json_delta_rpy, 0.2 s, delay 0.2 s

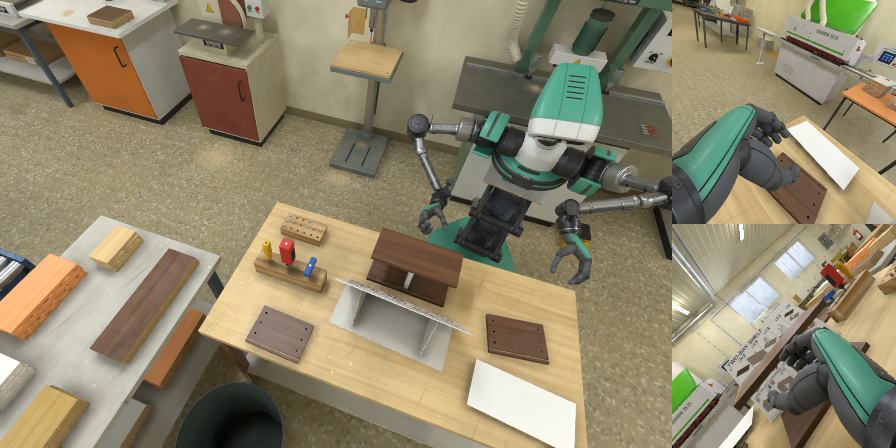R 571 -218 166, 74 67 5, 65 -74 17, 46, tips 15 16 124, 21 77 125, 4 77 125, -12 78 122, -28 80 109. L 622 195 276, 80 -14 -58, -24 -97 -9, 42, tips 15 -18 124, 21 -75 126, 3 -75 125, -13 -76 122, -28 -78 109. Base. Camera 1454 -170 1209, -53 -30 -80, -52 85 3

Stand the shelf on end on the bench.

{"right": {"position": {"x": 14.4, "y": -7.7, "z": -16.2}, "rotation": {"roll": 1.8, "pitch": 2.2, "yaw": -7.5}}}
